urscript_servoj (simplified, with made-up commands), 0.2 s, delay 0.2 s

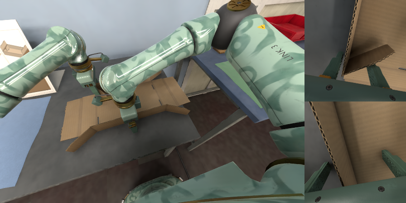R joints 121 11 -107 110 119 -85 30, 444 5 13, 2 1 -100, 100 4 2, 109. L joints 96 23 -71 80 121 -128 11, 619 130 42, -1 1 -100, -100 -3 1, 50. Torso joints 140. Base. Head -17 54. Camera 232 -21 399, 56 -17 -81, -29 -96 0
right: servoj([2.1065, 0.1885, -1.8759, 1.9272, 2.0734, -1.4852, 0.5200])
right: rq_move(2)
left: servoj([1.6839, 0.4081, -1.2335, 1.4039, 2.1194, -2.2307, 0.1906])
left: rq_move(139)
set_torso([0.140])
set_base([0.000, 0.000, 0.0000])
set_head([-0.2987, 0.9491])

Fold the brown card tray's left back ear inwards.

right: servoj([2.0818, 0.1898, -1.8813, 1.9055, 2.0818, -1.4832, 0.4919])
right: rq_move(1)
left: servoj([1.6991, 0.3294, -1.2487, 1.3395, 2.1047, -2.2201, 0.2026])
left: rq_move(212)
set_base([0.000, 0.000, -0.0002])
